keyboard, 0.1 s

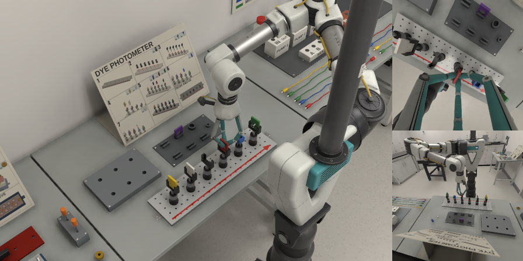R 90 1273 1082, 0 100 -1, 74 0 67, 2, tips 0 -9 199, 4 4 199, -4 4 199. Base. Camera 1406, 0 75 67, 100 0 0

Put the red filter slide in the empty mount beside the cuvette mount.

> x2 thumb 0 -5 1 index 4 3 1 middle -5 3 1
